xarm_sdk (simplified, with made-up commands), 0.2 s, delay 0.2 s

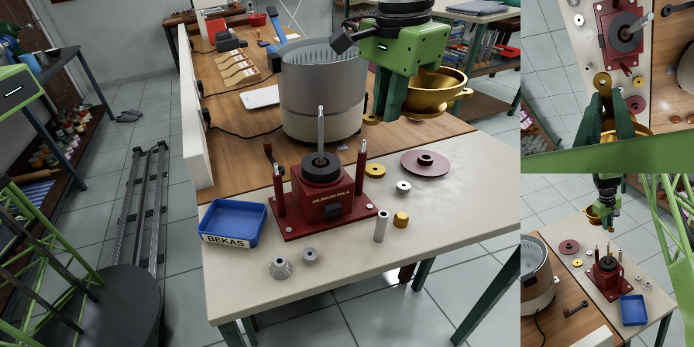R 958 -80 229, -1 0 -100, -32 95 1, 17. Base. Camera 788 -480 461, -8 78 -62, 99 0 -13
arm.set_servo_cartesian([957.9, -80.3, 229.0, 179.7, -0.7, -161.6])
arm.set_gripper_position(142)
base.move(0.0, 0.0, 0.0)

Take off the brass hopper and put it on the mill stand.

arm.set_servo_cartesian([1035.5, -88.3, 156.2, 179.9, -0.2, -158.4])
arm.set_gripper_position(63)
base.move(0.0, 0.1, 0.0)
